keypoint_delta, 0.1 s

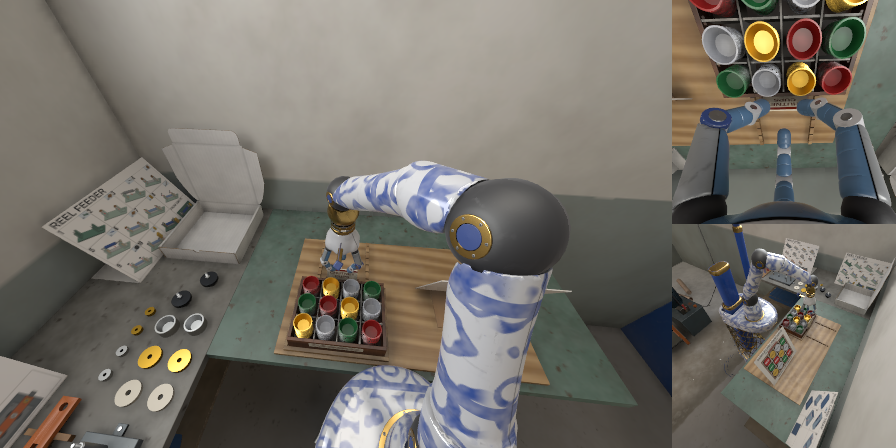R 17 557 426, 0 100 2, -79 -1 61, 37, tips 0 -27 147, 22 13 147, -24 14 147. Base. Camera 1566, 0 68 73, 100 0 0

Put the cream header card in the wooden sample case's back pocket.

R496471456525499476473501517t500482500i516510500m484509500 B500500500
